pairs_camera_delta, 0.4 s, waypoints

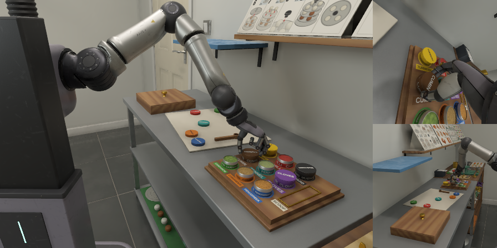R 204 86 747, -1 93 38, 99 6 -14, 47, tips 12 8 104, 20 68 105, 6 68 105, -9 36 47. Base. Camera 416, 0 -92 -38

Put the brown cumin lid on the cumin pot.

position x=-1 y=-17 z=-3 rotation rx=+0.0 ry=+0.0 rz=+0.0 grip=+14 thumb thumb_x=+0 thumb_y=-8 thumb_z=+0 index index_x=+0 index_y=+9 index_z=+0 middle middle_x=+0 middle_y=+8 middle_z=+0 ring ring_x=+0 ring_y=-1 ring_z=+2 | base forward=+0 left=+0 turn_left=+0.0
